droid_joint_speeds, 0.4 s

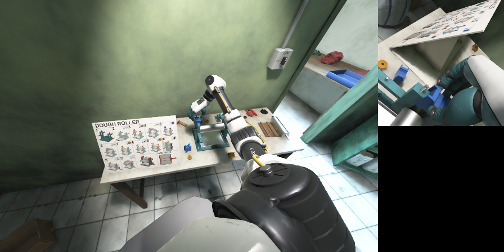R joints 34 40 79 76 -107 -69, 475 -393 194, -1 3 -100, 23 97 3, 18, tips 16 30 125, 21 64 127, 3 61 126, -13 75 122, -27 77 110. Torso joints 448. Base. Head -34 47. Camera 58 -50 720, 56 -38 -73, -56 -83 0

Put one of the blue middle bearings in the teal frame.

[-0.07, -0.08, -0.15, -0.12, 0.11, -0.18, 0.97, 0.000, 0.000, 0.000, 0.000, 0.000, 0.000, 0.000, 0.000, 0.000, 0.000, 0.000, 0.000, 0.000, 0.000, 0.000, 0.000, 0.000, 0.000, 0.000, 0.00, 0.00]
